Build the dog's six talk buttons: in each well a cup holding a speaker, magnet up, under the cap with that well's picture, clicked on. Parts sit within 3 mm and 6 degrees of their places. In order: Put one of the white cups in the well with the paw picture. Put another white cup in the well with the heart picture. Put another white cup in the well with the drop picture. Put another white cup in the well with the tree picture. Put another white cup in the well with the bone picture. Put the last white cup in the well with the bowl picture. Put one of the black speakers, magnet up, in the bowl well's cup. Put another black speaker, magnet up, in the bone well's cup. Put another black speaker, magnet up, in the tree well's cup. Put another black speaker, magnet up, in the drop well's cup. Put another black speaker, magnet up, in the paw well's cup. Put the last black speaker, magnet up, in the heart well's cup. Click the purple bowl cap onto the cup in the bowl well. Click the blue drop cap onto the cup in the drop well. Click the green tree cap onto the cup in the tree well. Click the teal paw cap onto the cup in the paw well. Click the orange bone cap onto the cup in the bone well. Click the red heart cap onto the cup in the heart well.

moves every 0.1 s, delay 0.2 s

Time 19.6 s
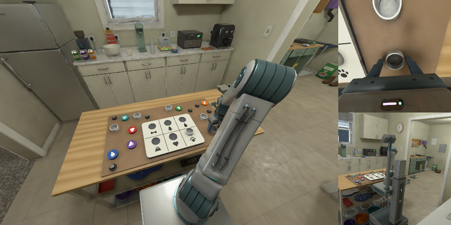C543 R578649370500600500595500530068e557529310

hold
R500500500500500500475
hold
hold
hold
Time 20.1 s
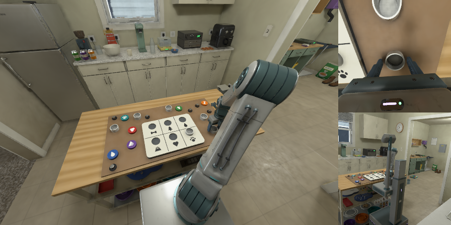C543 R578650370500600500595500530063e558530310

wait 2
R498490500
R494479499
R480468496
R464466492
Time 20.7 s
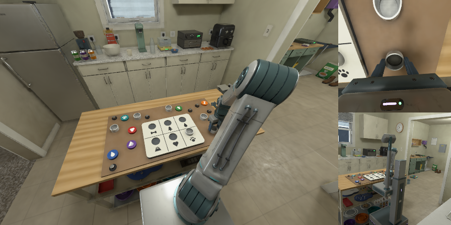C543 R577648370500600500595500530053e558529310

R446475488
R435488485
R429498484
R428500484
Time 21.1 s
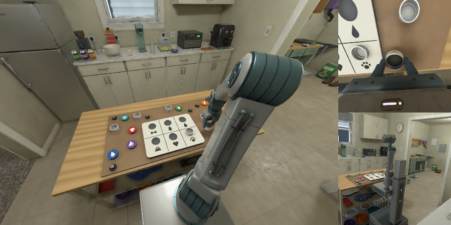C543 R561637366500600500595499530053e547523301

R428500484
R429499484
R432499485
R437500486
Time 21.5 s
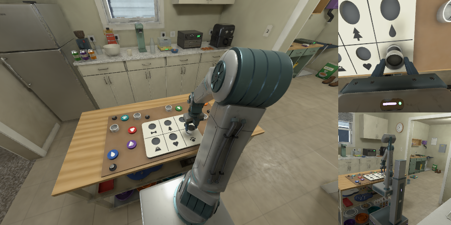C543 R529636359501600500595499530053e533518294

R453503489
R470505493
R486509497
R495512500
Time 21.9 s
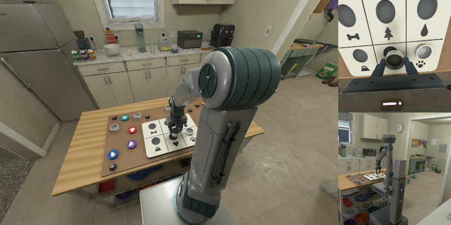C543 R510637354500600500595499530053e529518293

R500511501
R501507500
R500503500
R500501500
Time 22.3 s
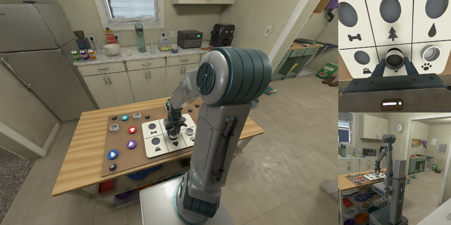C543 R508641354500600500595500530053e528519297

hold
hold
R500504501
R500508501e505503510
R500510501
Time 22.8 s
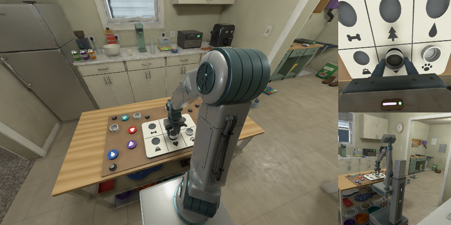C543 R508642354500600500595500530053e529519298

R500509501500501500500
R500509500
R500508500
R500506500
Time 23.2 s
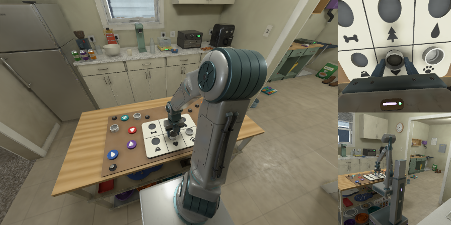C543 R508645354500600500596500529053e530520301

R500505500500500500515
hold
hold
hold
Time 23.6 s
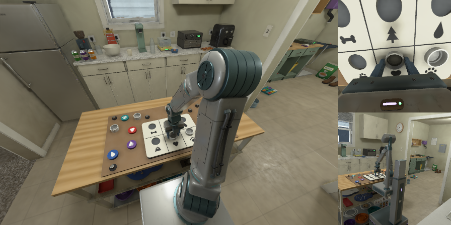C543 R508648354500600500596500529068e530521304

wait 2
R500491500
R501482501
R507481505
R516487512
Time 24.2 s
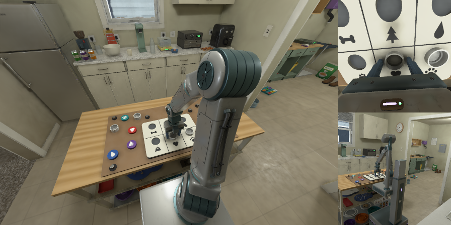C543 R508647354500600500596500529068e530521303

R532494525
R546498535
R557500542
R560500545
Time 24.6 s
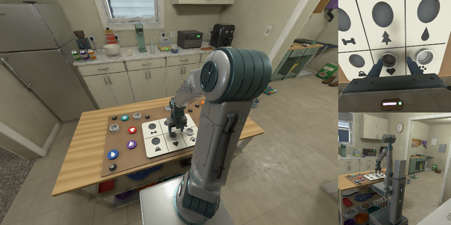C543 R517641361500600500596500529068e534521303

R562500546
R563501547e533520527
R563501547e534523527
R560501545e532525526
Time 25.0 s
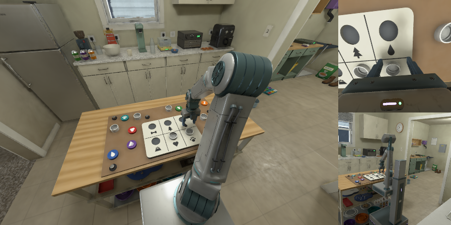C543 R537641377500600500596501529068e542525311

R552501539
R541502531
R525504519
R511507509
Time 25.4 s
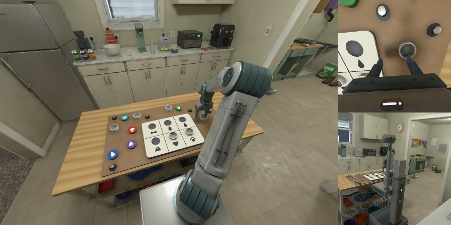C543 R563641396500600499596501529068e557537323

R502507503
R500505501
hold
hold
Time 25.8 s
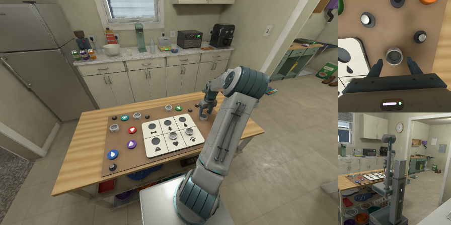C543 R568644400500600500596500529068e559539326

hold
R499504500
R499508500
R499512500
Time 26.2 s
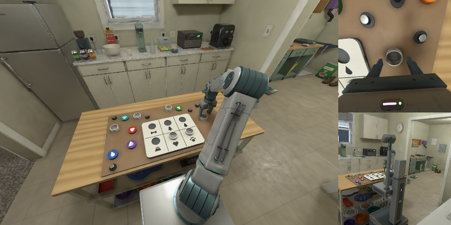C543 R568644400500600500596500529068e559540326

R500512500
R500510500
R500506500
R500503499
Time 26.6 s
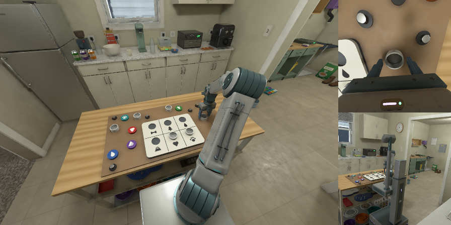C543 R568649400500600500596500529068e559541328

hold
hold
R500500500500500500475
hold
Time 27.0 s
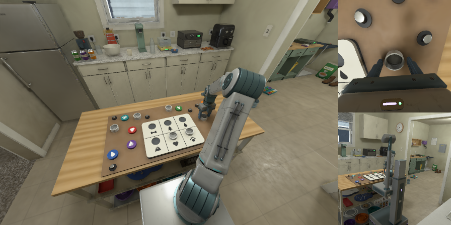C543 R568650400500600500596500529068e560542328

hold
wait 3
R498490500
R493479499
R479470497
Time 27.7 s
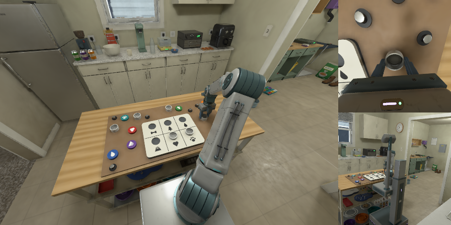C543 R568650400500600500596500529052e560542328

R463469494
R445478491
R434490488
R431499488
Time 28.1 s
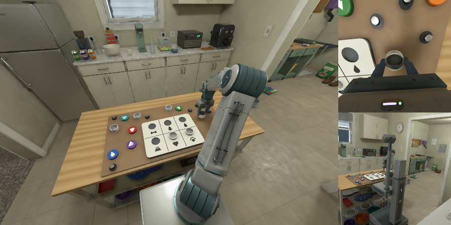C543 R560640399500600500596500529052e554536324

R437500489e478492497
R453501492
R470503495
R485507497
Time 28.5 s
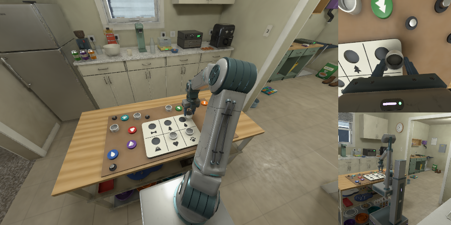C543 R534638394500600500596500529052e543531321

R495509499
R500508500
R501506500
hold
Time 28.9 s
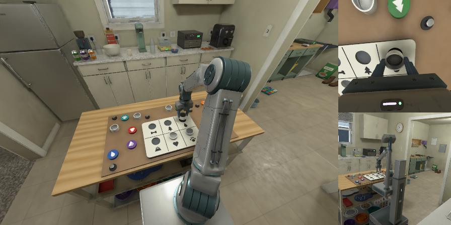C543 R526640393500600500596500529052e540531322

R500501500
hold
hold
hold
R501504500
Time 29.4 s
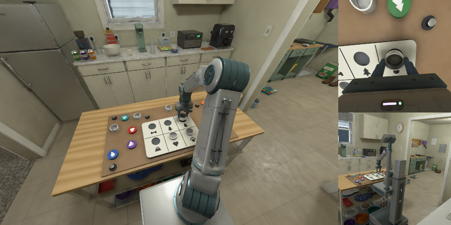C543 R526642393500600500596500529052e541532323

R501508499
R500510499
R500509500
R500509500
R500508500
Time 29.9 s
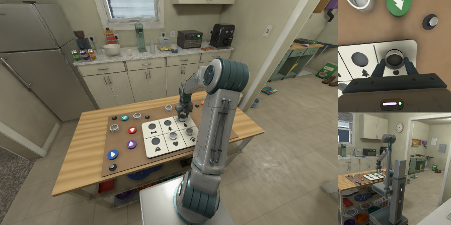C543 R526644392500600500596500529052e541533324

R500506500
R500505500500500500516
R500503500
hold
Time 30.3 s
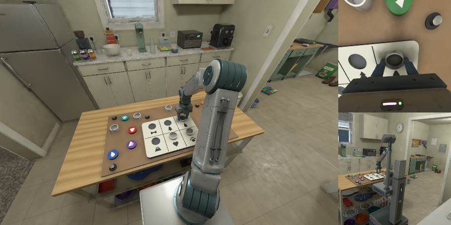C543 R526648392500600500596500529052e541534326

hold
hold
hold
R500491500
R499482501
